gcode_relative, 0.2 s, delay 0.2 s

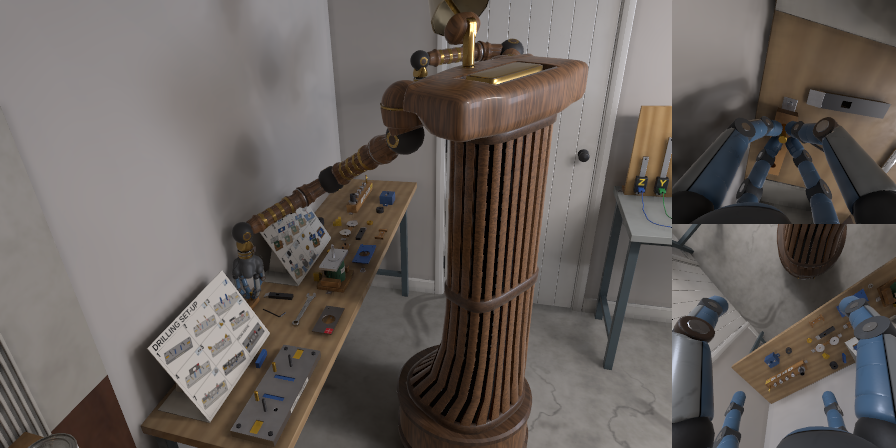R 498 -231 531, 0 0 -100, 71 71 0, 195, tips 0 -110 179, 109 0 179, 0 109 179, -109 0 179. L 506 712 52, 4 3 -100, 9 -100 -3, 13, tips 0 16 179, 17 0 179, 0 -16 179, -17 0 179. Base. Camera -1095 1319 1195, 74 -49 -46, -58 -81 -8

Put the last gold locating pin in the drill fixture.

T2 G91 G1 X0.0 Y0.0 Z0.0 A0.0 B0.0 C0.0 S0.0
T2 M100 (thumb) 0.0 3.5 0.5
T2 M100 (index) 3.1 0.0 -0.4
T2 M100 (middle) -0.1 -2.5 -0.2
T2 M100 (ring) 2.6 0.0 0.3
